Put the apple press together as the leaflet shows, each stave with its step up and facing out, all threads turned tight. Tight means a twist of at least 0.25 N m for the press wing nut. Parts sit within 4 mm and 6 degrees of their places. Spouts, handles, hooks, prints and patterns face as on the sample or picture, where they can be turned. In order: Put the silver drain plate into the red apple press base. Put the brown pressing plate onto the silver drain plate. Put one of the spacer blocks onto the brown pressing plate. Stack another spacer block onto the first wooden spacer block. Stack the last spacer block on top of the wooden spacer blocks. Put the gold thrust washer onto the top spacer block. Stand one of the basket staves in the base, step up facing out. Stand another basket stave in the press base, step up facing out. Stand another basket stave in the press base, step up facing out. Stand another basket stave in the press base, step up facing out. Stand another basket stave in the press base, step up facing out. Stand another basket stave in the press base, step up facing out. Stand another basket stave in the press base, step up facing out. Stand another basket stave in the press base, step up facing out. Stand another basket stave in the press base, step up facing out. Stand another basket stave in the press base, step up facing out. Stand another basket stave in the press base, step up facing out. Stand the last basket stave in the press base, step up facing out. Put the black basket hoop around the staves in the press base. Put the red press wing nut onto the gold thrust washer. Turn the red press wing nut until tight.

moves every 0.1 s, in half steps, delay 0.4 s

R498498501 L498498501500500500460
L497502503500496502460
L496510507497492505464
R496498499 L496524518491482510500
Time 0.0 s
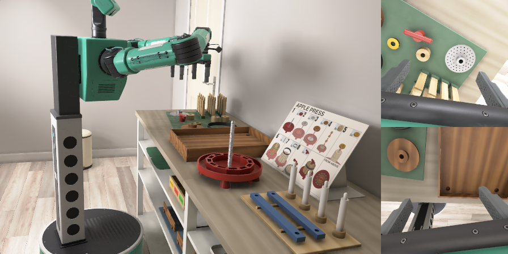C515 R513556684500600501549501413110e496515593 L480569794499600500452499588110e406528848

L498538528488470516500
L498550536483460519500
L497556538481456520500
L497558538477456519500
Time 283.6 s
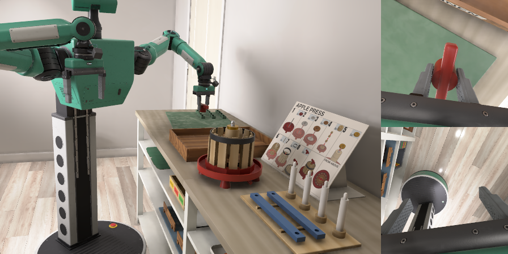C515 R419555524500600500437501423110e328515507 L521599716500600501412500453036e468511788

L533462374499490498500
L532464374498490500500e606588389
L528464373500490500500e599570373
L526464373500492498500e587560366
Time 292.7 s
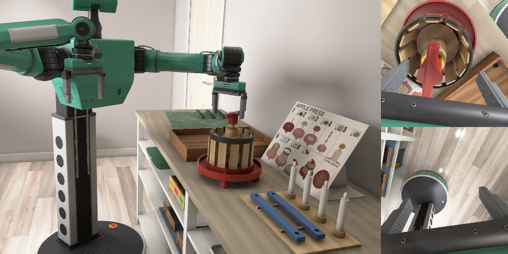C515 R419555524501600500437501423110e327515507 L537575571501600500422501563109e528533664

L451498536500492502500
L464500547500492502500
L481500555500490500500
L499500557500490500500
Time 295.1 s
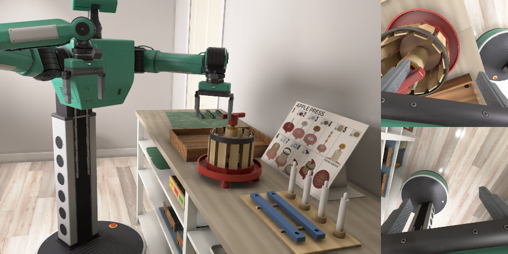C515 R419556524501600501437501423110e327515507 L522576566501600500404501528110e526534658

L535500545500490500500
L547500529500490500500
L556500513500490500500
L557500495500492500500
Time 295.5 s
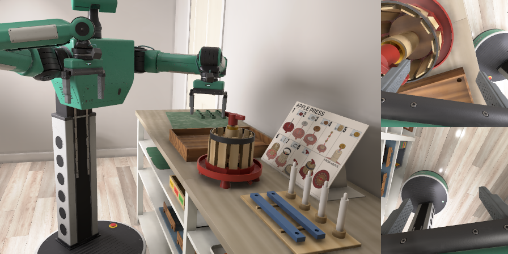C515 R419555524501600501437501423110e327515507 L520576578501600500402501521109e530535669

L555500476500490500500
L543498459500490500500
L529498447500490500500
L510498441500492498500
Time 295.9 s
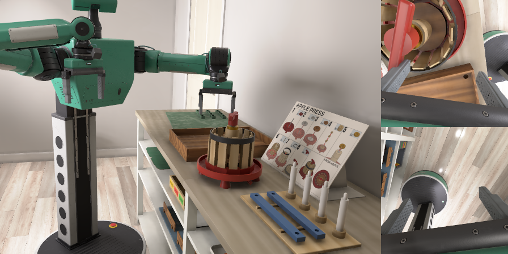C515 R419555524501600500437501423110e327515507 L531576581500600500401500514109e531535673

L491498440499492498500
L472498446498490500500
L457500457498490500500
L445500473500492500500
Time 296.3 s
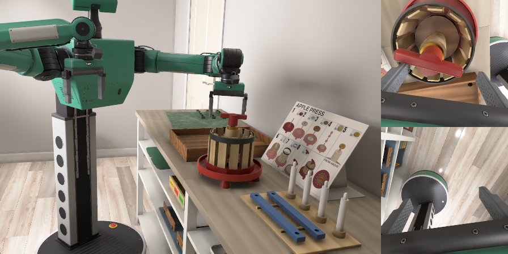C515 R419556524500600500437501423110e327515507 L537576572500600501400500507109e529535665

L441500490500492500500
L442498511500492500500
L448498529498492500500
L463498545500490500500
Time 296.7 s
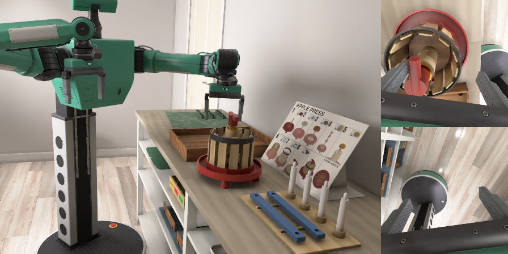C515 R419556524500600500437501423110e327515507 L531577561501600500400501500110e524534654

L477500554500490502500
L497500557500490502500
L516500555500490500500
L535500545500490500500
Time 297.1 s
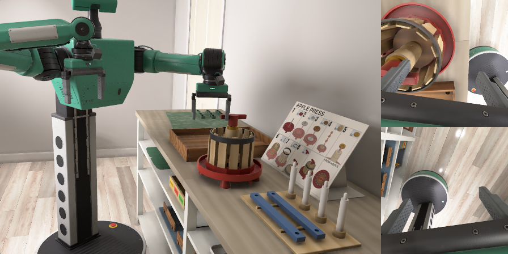C515 R419556524501600501437501423110e327515507 L519577564501600500400501493110e525535657

L548500534500492500500
L556500517500492500500
L560498500502490500500
L554498482500490500500
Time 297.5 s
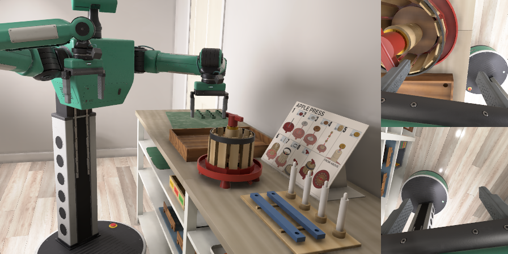C515 R419555524501600501437501423110e327515507 L522577575501600500401501486109e529536667

L544498469500492500500
L530500468500494500500
L517498473500496500500
L514500485498492500500
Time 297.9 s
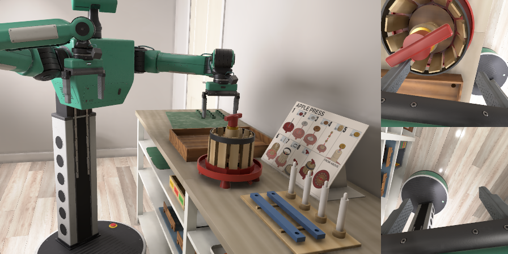C515 R419555524501600500437501423110e327515507 L532577576500600501402500481109e530536668

L517500498499484498479
L521502507499480498500
L522502509500480500500
L517502508500484500500
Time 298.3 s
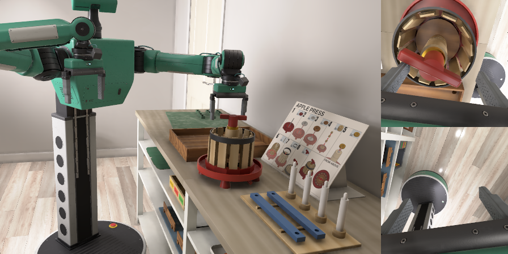C515 R419556524501600500437501423110e327515507 L538577569500600501403500476109e527535661

L507500506
hold
L499498504500500500478
hold
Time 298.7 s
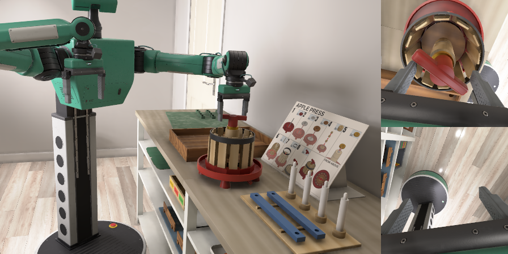C515 R419555524501600500437501423110e327515507 L542578569500600501407501463088e527535661

hold
hold
hold
hold
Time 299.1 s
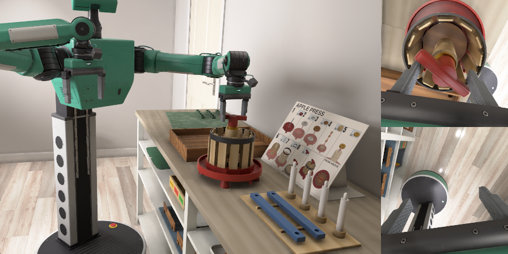C515 R419556524501600500437501423110e327515507 L543578570501600501408501462067e527535661

L499498504498522500500
L499498504498544500500
L499498504500554500500
L499498504500554500500
L499498504500554500500
L501498504500552500500
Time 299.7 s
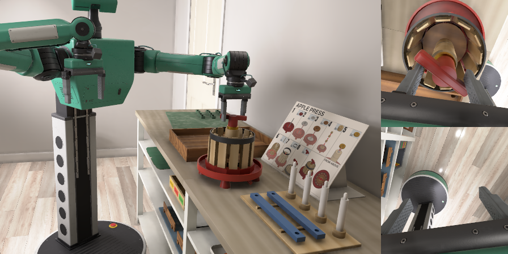C515 R419556524501600501437501423110e327515507 L543578570501600500403501476066e527535661

L501498504500542500500
L499498504500530500500
L499500504500524500500
L499500504500524500500
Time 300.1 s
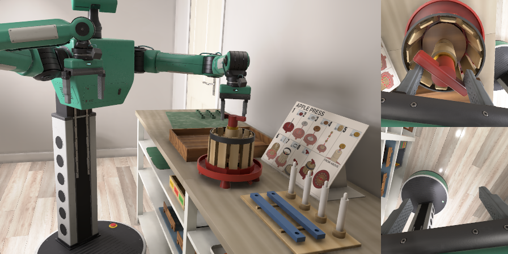C515 R419556524501600501437501423110e327515507 L543578570501600500401501510067e527535661

L499500504500524500500
L499500504500524500500
L499500504500518500500
L499498504500498500500
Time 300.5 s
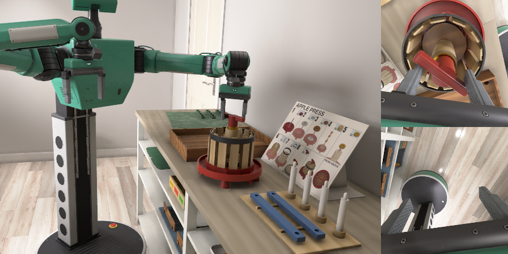C515 R419556524501600500437501423110e327515507 L543578569500600500406500534067e527534661

hold
hold
hold
hold
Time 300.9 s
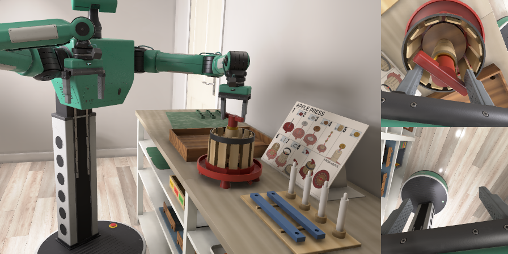C515 R419556524501600500437501423110e327515507 L543578570501600500409500541066e527534661

L500492502500494500500
L500486502500486500500
L499474504500486500500
L499462506498488500500
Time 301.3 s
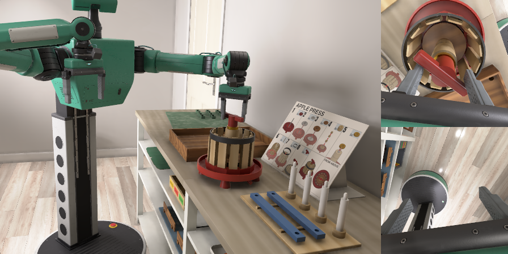C515 R419556524501600501437501423110e327515507 L543578570500600500408500540066e527534661

L494442507
L488426509500498500540
L469426519500500500540
L448438531500500500540e505462524
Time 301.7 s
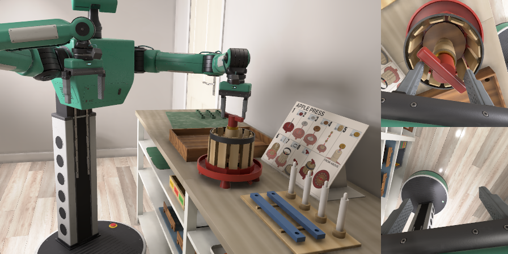C515 R419556524501600501437501423110e327515507 L543575569501600500406500533066e527533661

L424452546e509460539
L407458556e509448551
L409466557e506456545
L421472547e503474530
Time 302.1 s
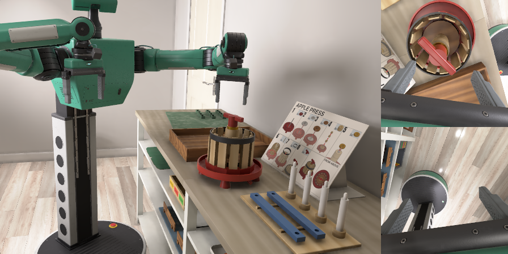C515 R419556524501600501437501423110e327515507 L538561572501600500405501531102e527527662

L443482532
L464488520
L485494513
L494498507
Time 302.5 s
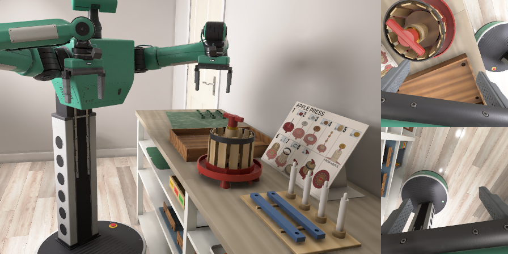C515 R418555524501600500437501423110e327515507 L519552583501600500405501531109e529516674

hold
hold
hold
hold
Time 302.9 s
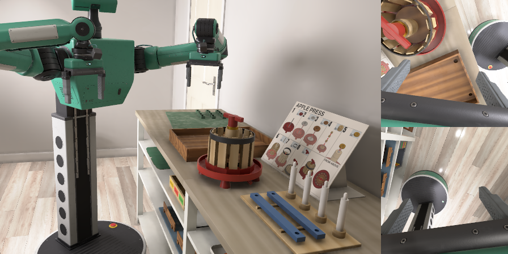C515 R419556524500600501437501423110e328515507 L514551585501600500405501531109e530515675

hold
hold
hold
hold
